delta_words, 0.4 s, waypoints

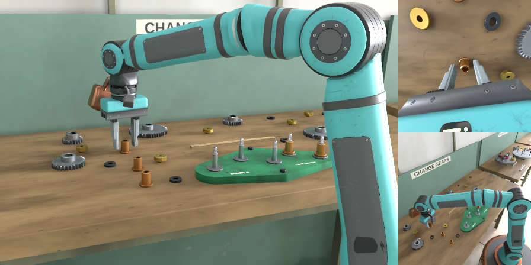R -185 382 1100, 0 100 0, -86 0 -51, 40. Base. Camera 408, 1 30 95, 100 -2 0

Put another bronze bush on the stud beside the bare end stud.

R down 2 tipaway 0 close 40 B500500500
